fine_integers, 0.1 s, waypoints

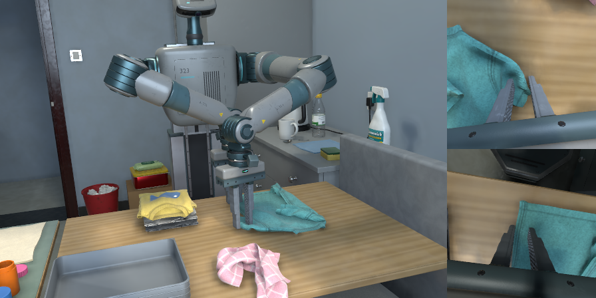R 447 34 18, 0 0 -100, -7 100 0, 26. L 640 11 19, 0 0 -100, 29 -96 0, 29. Base. Camera 1679 -246 478, -95 20 -23, 21 98 -5
44667,3423,1755,1080,-31379,15,2560,63965,1126,1930,31073,4603,-44,2889,0,0,0

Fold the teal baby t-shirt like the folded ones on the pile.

44665,3430,1528,1077,-31450,-48,2560,63976,1131,1350,31071,4601,-47,2889,-37,-20,-1
